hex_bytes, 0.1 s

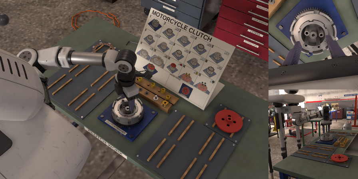R -24 928 736, 1 100 0, 47 0 -88, 61. Base. Camera 1026, 0 76 65, 100 0 0

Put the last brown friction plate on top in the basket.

8027697E48018027AA71E800800800
